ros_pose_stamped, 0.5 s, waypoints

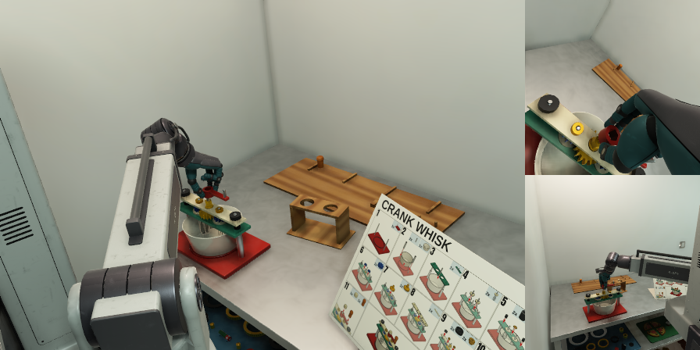R 383 495 1041, 0 -2 -100, 96 26 -1, 21, tips 15 30 122, 23 65 123, 6 67 122, -8 29 64, -17 31 57. Base. Camera -60 -632 1701, 42 78 -47, 84 -53 -11
pose: {position: {x: 0.3833, y: 0.4954, z: 1.0415}, orientation: {x: 0.607, y: 0.795, z: -0.008, w: 0.006}}
gripper: {position: 0.0208}
thumb: {thumb_x: 0.0150, thumb_y: 0.0303, thumb_z: 0.1221}
index: {index_x: 0.0234, index_y: 0.0653, index_z: 0.1227}
middle: {middle_x: 0.0058, middle_y: 0.0669, middle_z: 0.1224}
ring: {ring_x: -0.0080, ring_y: 0.0286, ring_z: 0.0642}
little: {little_x: -0.0171, little_y: 0.0312, little_z: 0.0566}
base: {forward: 0.0000, left: 0.0000, turn_left: 0.000}

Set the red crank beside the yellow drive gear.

pose: {position: {x: 0.3791, y: 0.4964, z: 1.0294}, orientation: {x: 0.597, y: 0.802, z: -0.014, w: 0.010}}
gripper: {position: 0.0057}
thumb: {thumb_x: 0.0163, thumb_y: 0.0420, thumb_z: 0.1188}
index: {index_x: 0.0222, index_y: 0.0582, index_z: 0.1211}
middle: {middle_x: 0.0058, middle_y: 0.0618, middle_z: 0.1206}
ring: {ring_x: -0.0086, ring_y: 0.0290, ring_z: 0.0633}
little: {little_x: -0.0163, little_y: 0.0307, little_z: 0.0579}
base: {forward: 0.0000, left: -0.0002, turn_left: 0.000}
